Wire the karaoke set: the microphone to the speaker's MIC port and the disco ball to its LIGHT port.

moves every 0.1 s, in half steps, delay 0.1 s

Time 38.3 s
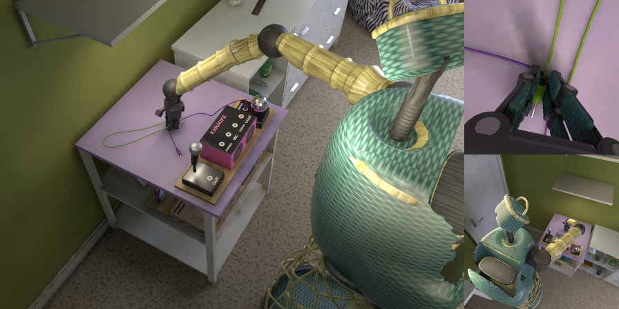C552 R441868577489599505461491592016e543739562

R502508499500500500493
R502508499498500499493
R502508499498500499493
hold
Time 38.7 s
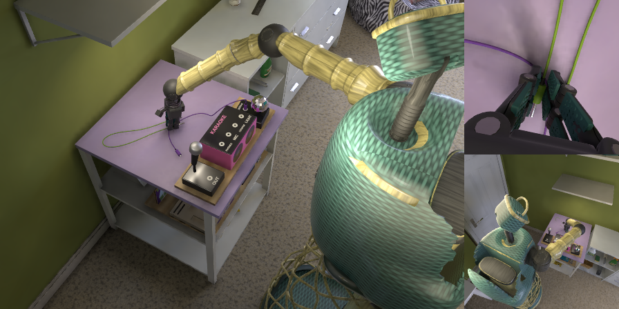C552 R441868578489599505461491592014e543738562

hold
R502482501500500500500
R502452501499500502500
R502414499495504509500
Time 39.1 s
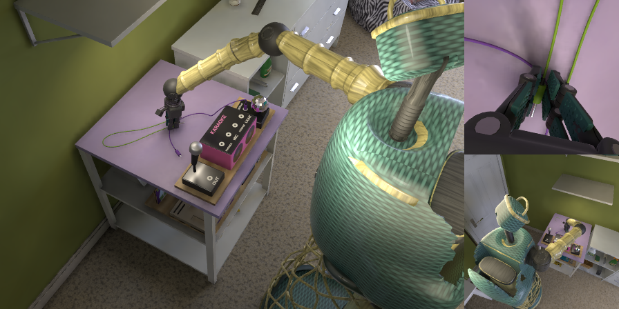C552 R441867578489599506461490592014e543737563

R512392489491508516500e553410547
R519382479489512524500
R528386469487514529500
R535396458486516531500
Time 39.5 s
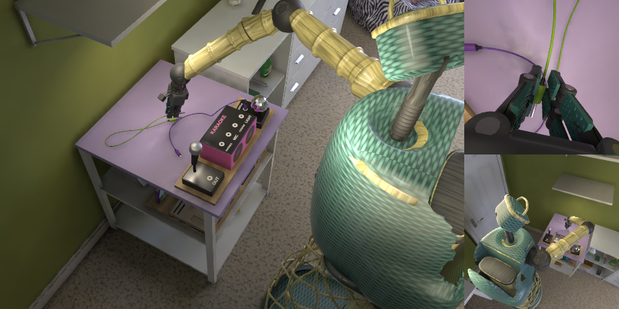C552 R444843575474597502469490595014e554719572

R540406451488516534500
R538422449488516532500
R538438449489514528500
R535454452492510525500e566480524
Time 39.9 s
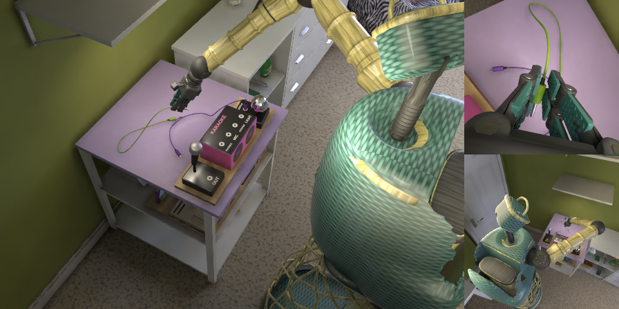C552 R452824565452588499483492598014e571700580

R534462456494510521500e588530539
R535466458495512524500e605570546
R538464457496512528500e609586541
R540462449497514530500e611600535
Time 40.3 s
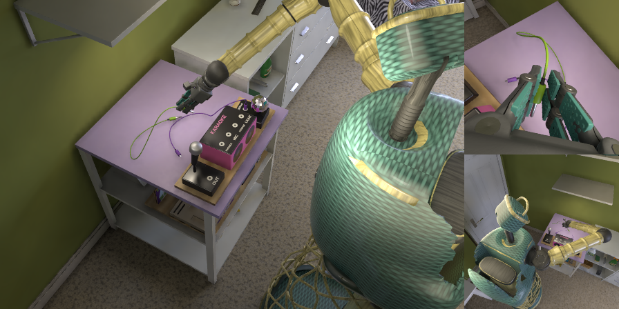C552 R460816556437578501493494600014e588703587

R543462440497516532500
R546466439500516535500
R550476438501516538500
R548476437501518538500
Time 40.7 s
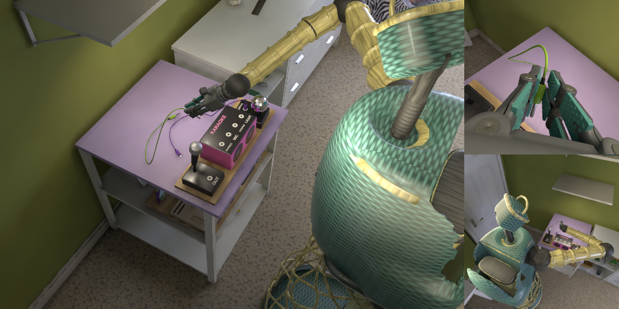C552 R469808543421561508506495600014e609723592

R550480431501518538500e537580494
R550486423505518539500e517582491
R553492416506520542500
R553498414508522542500
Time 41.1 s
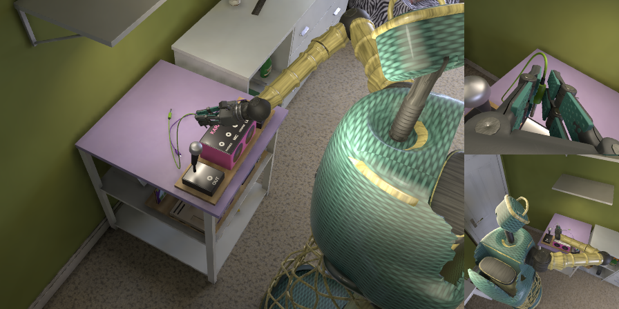C552 R480804528409537520520496598014e619741591

R553510414510524543500
R550524411513524541500
R544542411515524542500
R536560417512520535500e442634430
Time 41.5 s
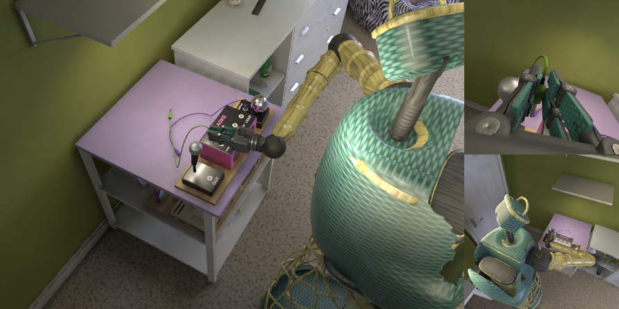C552 R490805512407511534534498594014e612764585

R521588429508514523500e454616432
R505606449505508510500e463590441
R485606473503502503500
R475592493
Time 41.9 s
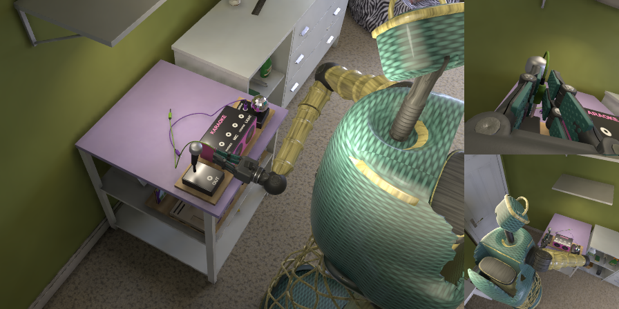C552 R494825496411491544545500590014e602788571

R475570505
R481548507
R491522503
R498506499
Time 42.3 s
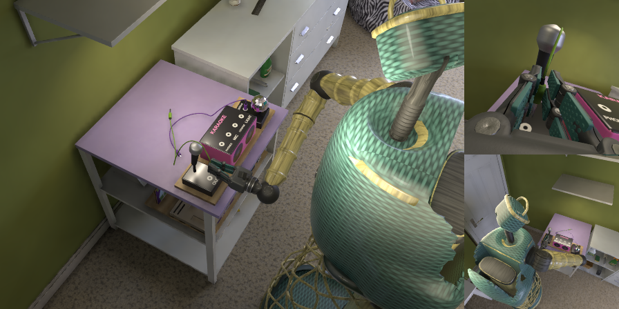C552 R490838497411491544544500590014e598794566

hold
hold
hold
hold
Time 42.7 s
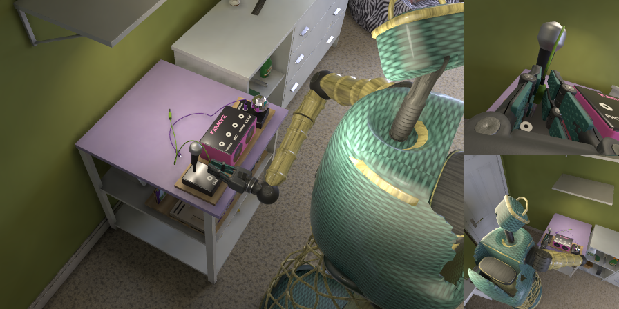C552 R490838497411491544544500590014e597794566

R496510501
R493522502498500499500
R496524501
R498520499
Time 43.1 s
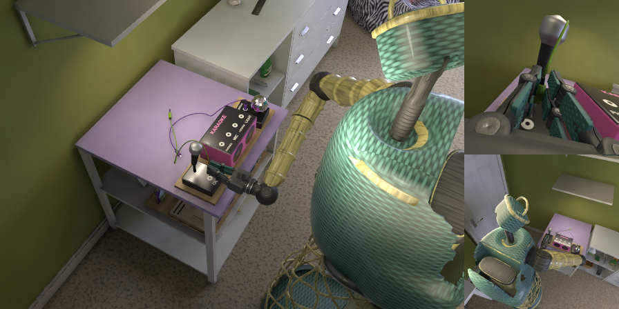C552 R489841498411492544544500590014e597795566

R499518498499502502500
R501516498
R500516500500500500500
R500516500
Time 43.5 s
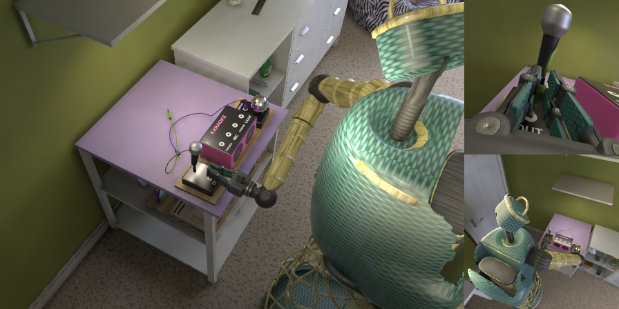C552 R489845497411491545545501589014e596797564

Re506508495
hold
R499500502
hold
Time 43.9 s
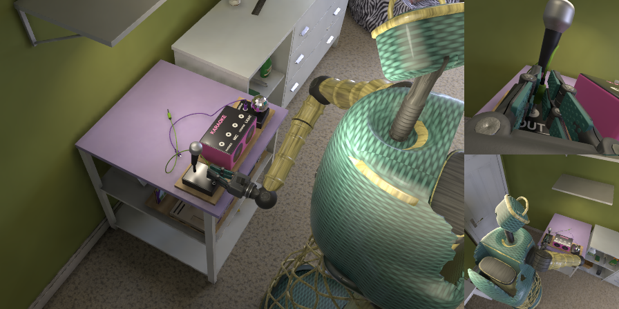C552 R489847497411491544545501590014e597798563

R499502502
R499510502
R499520502
R499526502
R499526502
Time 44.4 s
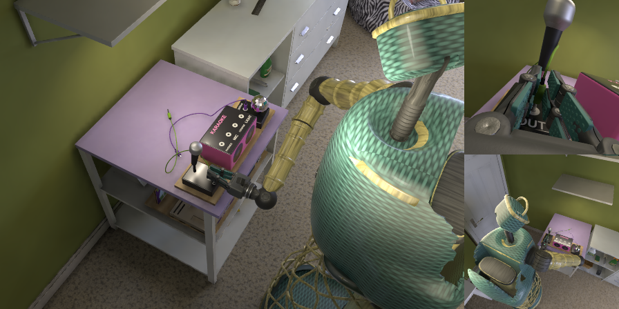C552 R489848497411491544544501590014e597798563

R499530504
R499532504
R499528504
R499522504
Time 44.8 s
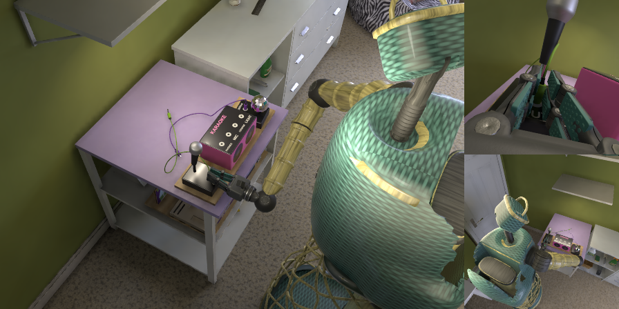C552 R489851497411489545545501589014e596800561

hold
R499522504
hold
hold
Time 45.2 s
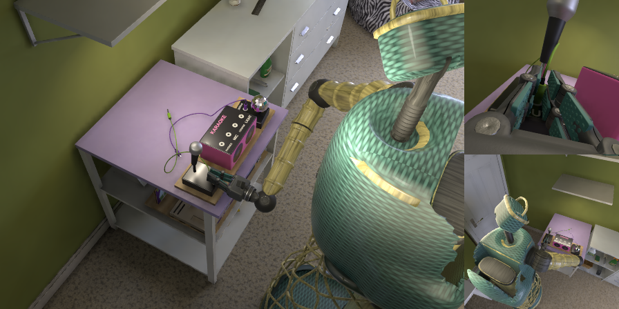C552 R489852497411489544544501590014e596800561

R499510504
R499500504
R499496504
hold
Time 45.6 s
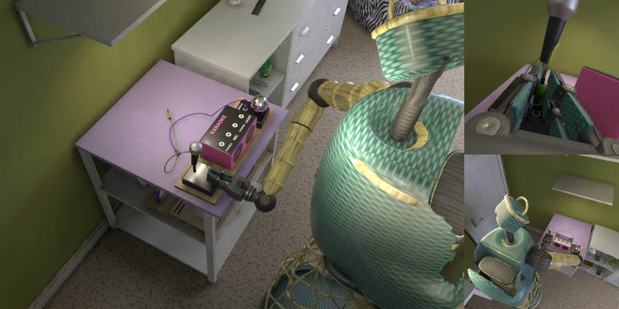C552 R488852497411490544544501590014e596800561

R499496502
hold
hold
R499500502499500496500
R499504502496500493500
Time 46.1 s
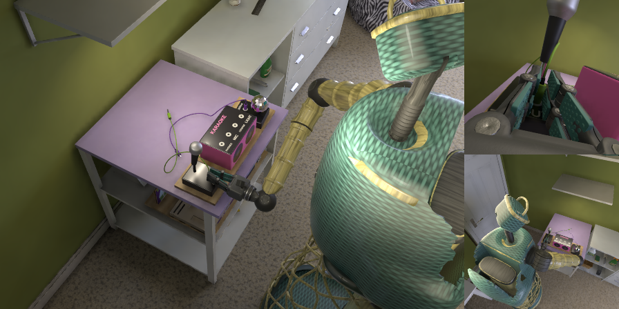C552 R488852497411491544544501590014e596799562

R499508504495502488500
R499512502494502486500
R499516504
R499522502
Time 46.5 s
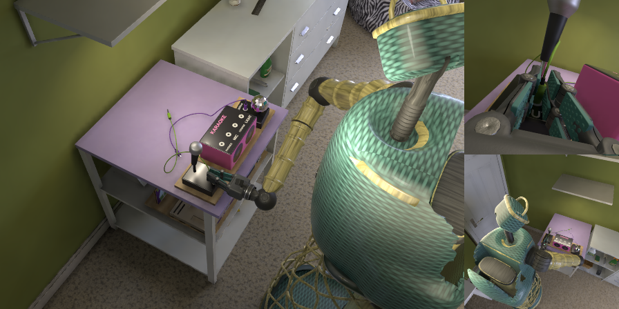C552 R488852497411497545545501589014e596798562

hold
R499522504
hold
R499520504
R499512504
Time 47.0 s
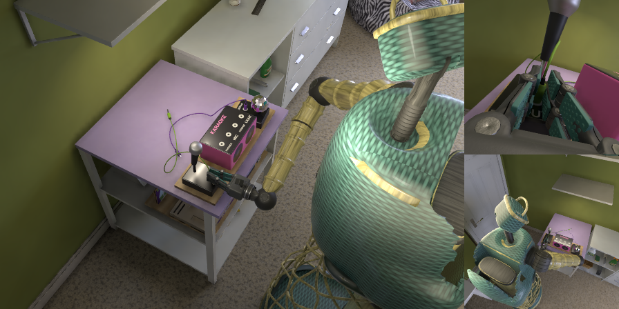C552 R488852497411497545545501589014e596798562

R499502504
Re509498505
R499500502
hold
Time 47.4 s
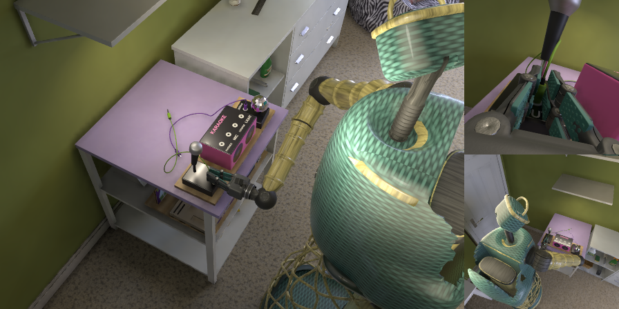C552 R488852497411499545545501590014e597798563

hold
R499500502499500498518
hold
hold
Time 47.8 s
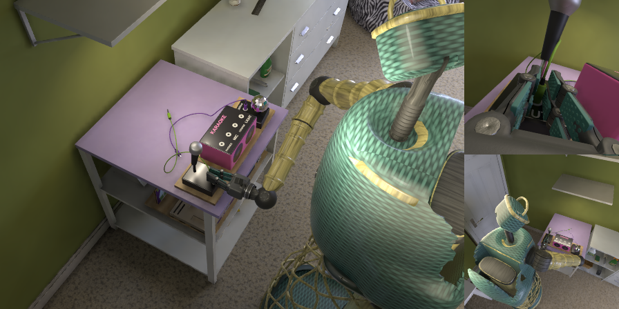C552 R488852498411500545545501589022e597798563

hold
R505500497
R510500495
R524492489
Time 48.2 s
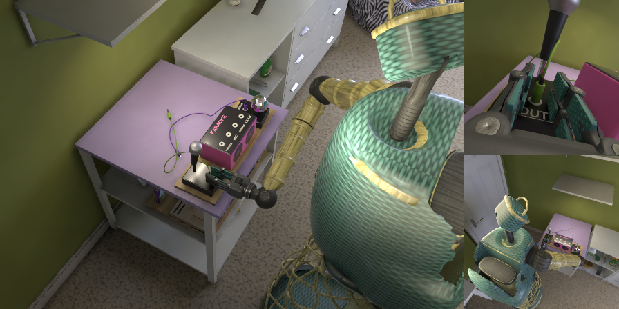C552 R489852497411500545545501589032e597798563

R543482482499500498500
R553460491493502488500
R550434513487506473500
R539418537483510466500
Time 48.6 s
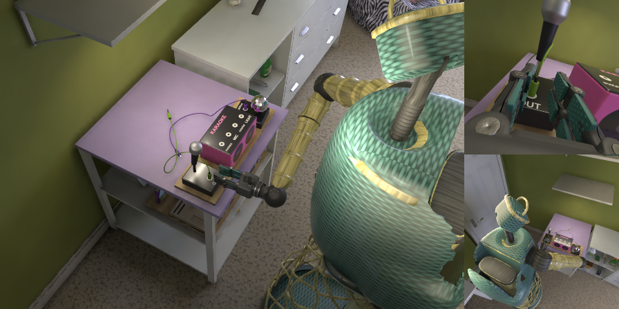C552 R498845496411508546546501589032e602796566

R521416556481516465500e536434548
R502424570481520467500e523438540
R487432578480522469500e511438534
R475442584481524473500
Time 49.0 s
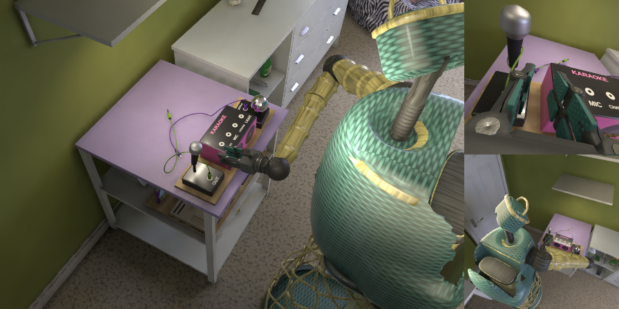C552 R502830506421533551554500584032e609782576

R465448590480526475500
R453460592482526478500
R444474596482526482500
R435488597485528487540e474478505
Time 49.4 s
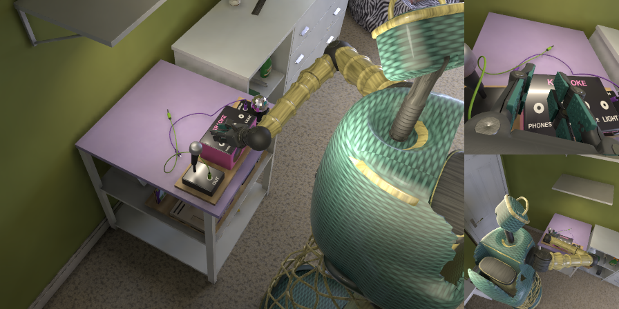C552 R493819528441556558570500571032e608770582

R430500594488526490540e465490498
R425514590492524493540e458498494
R420526585497522497521e450508487
R419538580502520501500e446518479
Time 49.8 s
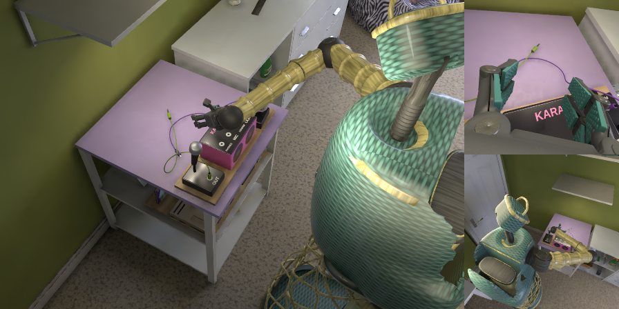C552 R478820549457565563583500556078e601767582

R421548574505520504500
R424558571509518505500
R426566565513516506500
R427572564516514509500
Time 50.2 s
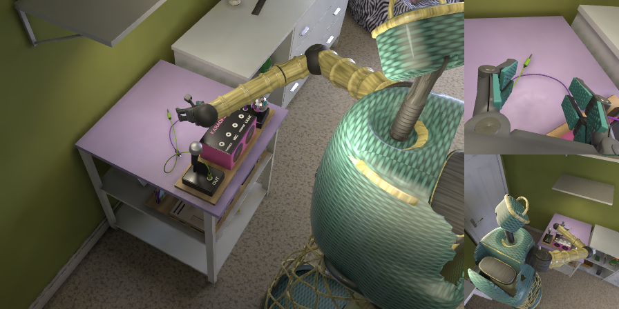C552 R461832565466562571590500543079e588771577

R430576558518512510500e435544451
R436574552520510508500
R443568543520508508500
R452556534517506507500
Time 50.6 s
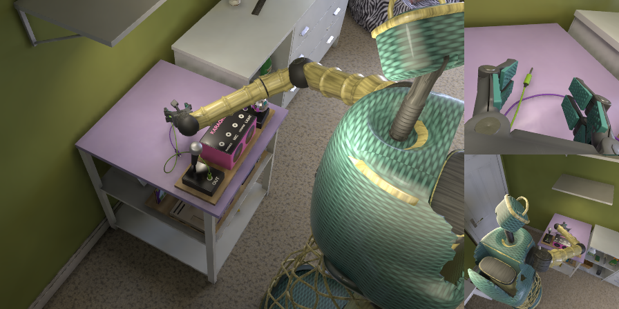C552 R446847578471550582594500534079e574779567

R466544523513504504500
R479526513510502503500
R493512504
hold
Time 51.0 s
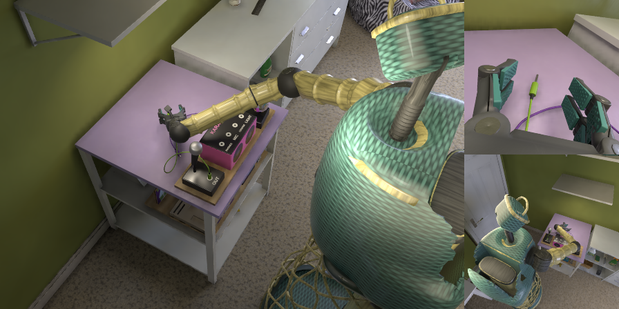C552 R439855584473542586595500530079e564783558

hold
hold
R499500498500500500500
R498502499500500500460
R495512509500502500460
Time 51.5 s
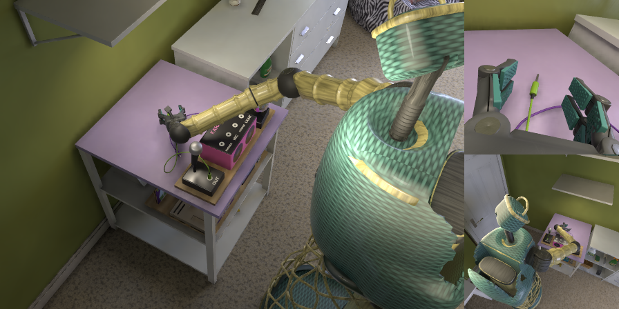C552 R439855583472542586595500530079e563784558

R490522520500504500460
R490528520500504500472
R492528514
R495528511500502500500
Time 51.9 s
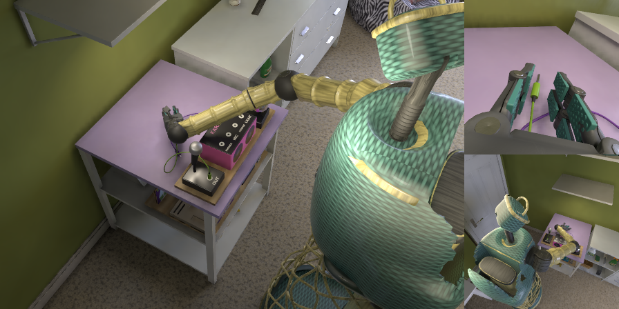C552 R437859587474542587596500528030e561785555

R496524513
R497520511
R497516510
R498510506
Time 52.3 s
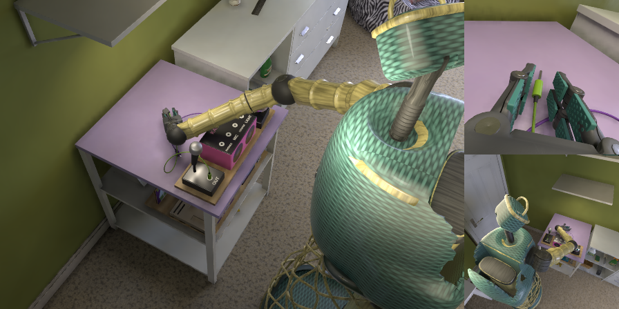C552 R436865589475542587596500527030e558787552

hold
R501508504500500500490
R501508504500500500490
R501508504500500500490
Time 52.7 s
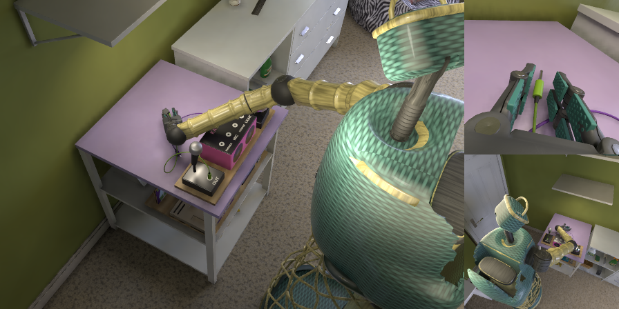C552 R436865590475542587596500527030e558787551

R499508502498498499479
hold
hold
hold
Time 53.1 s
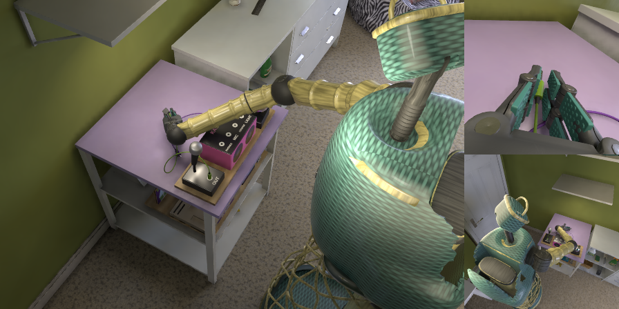C552 R436865590475542587596500528014e558787552

hold
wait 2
R500480500
R501452498496502499500e516484524
R514422494481506494500
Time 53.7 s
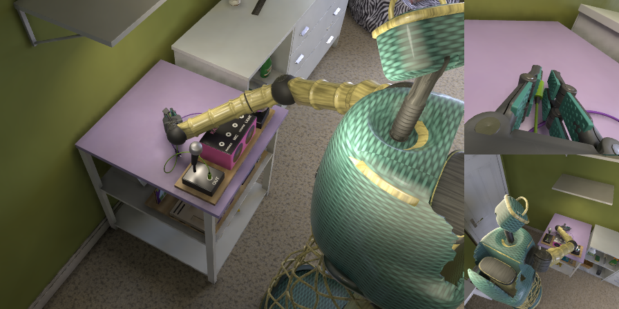C552 R436864590475542587596500528014e558787553

R532410483465508492500
R551406476455510489500
R566416468452510488500
R576422462452512488500
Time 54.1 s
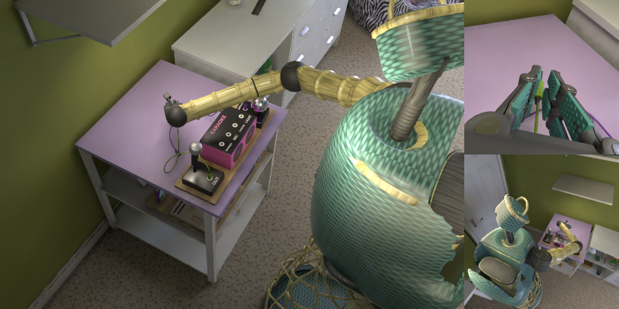C552 R443847586481561577597500523014e567778564

R581428460452512488500e563476542
R584432456451512489500e564482536
R587438453451512489500e566488530
R590442452450512491500
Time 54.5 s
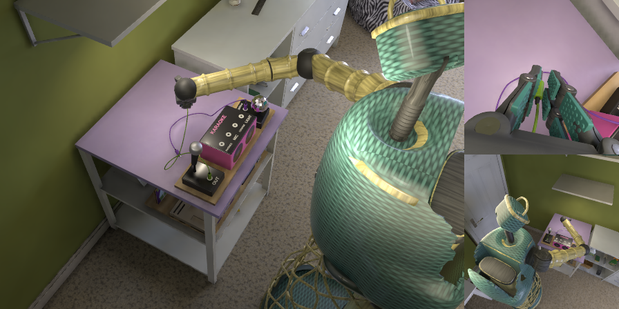C552 R460831578492585551599500516014e582772574

R592446450448512491500
R593450449446512492500e572476530
R592456444446512492500e577470529
R591462442445512494500e582474525
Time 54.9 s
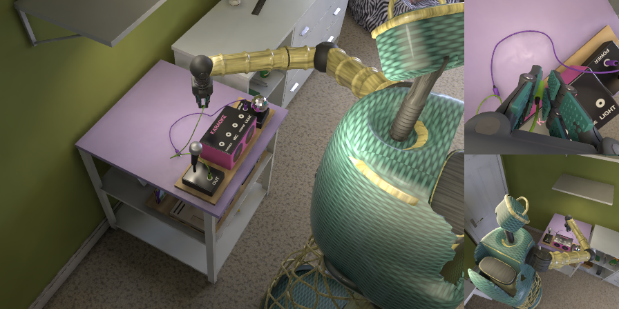C552 R479819567499598517600500508014e598769580

R589470441445512496500e587468524
R578484442447512497500e583478517
R564498446451512498500
R540512456459510498500
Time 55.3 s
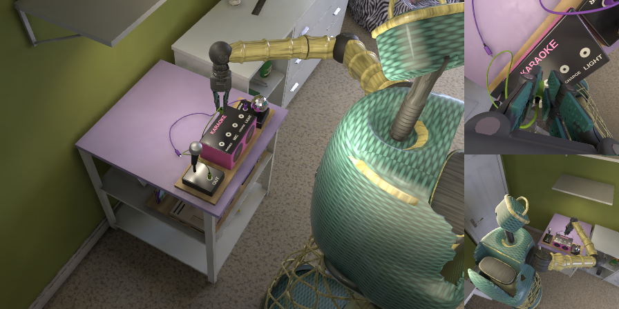C552 R496813557501599484600499500014e616763585

R522516467469506499500
R510512480483502501500
hold
R501500498
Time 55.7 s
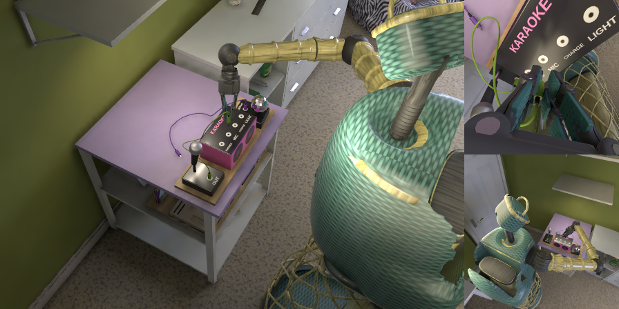C552 R504816548500591458600497495014e624765585

hold
hold
hold
hold
R499498496
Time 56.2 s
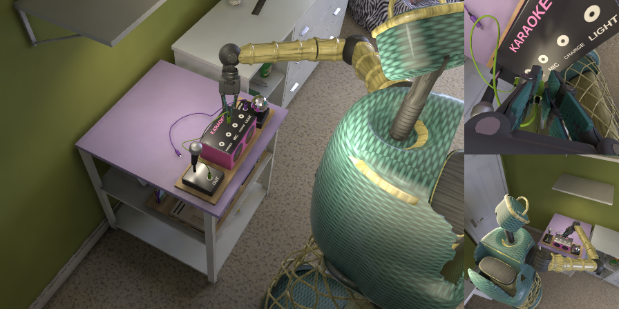C552 R504816548500591458600498495014e624765585

hold
R501500498
R500500500
hold
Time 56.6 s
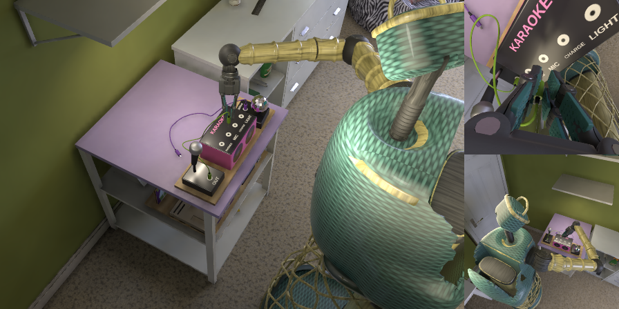C552 R504816547500591458600498495014e624765585

hold
R499512498
R499524496499500502500
R499532496499500504500
R501532498e508516494
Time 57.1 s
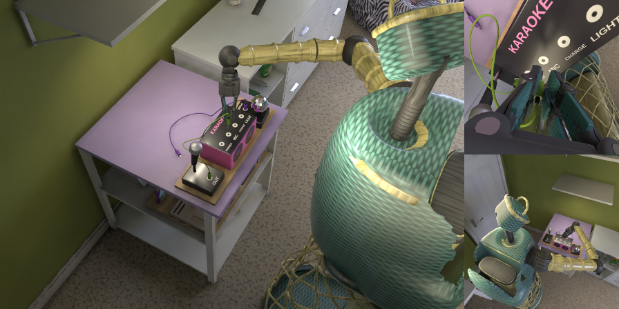C552 R504819547500591458600498495014e624766584

R501528498e506514495
R499522498e503510497
R499516498e501508496
R501514498
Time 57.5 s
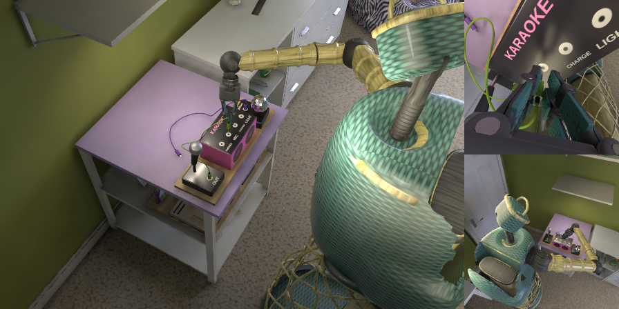C552 R504825547498590457600499495014e625769584

R501514498
R501514498
R500510500
hold
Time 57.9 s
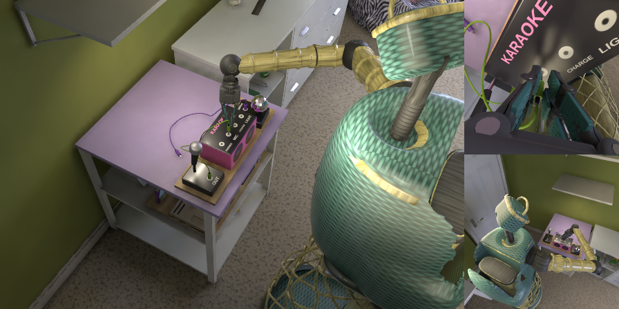C552 R504828547499590457600499495014e625770583

hold
hold
R499508498
R499518498
R500524500
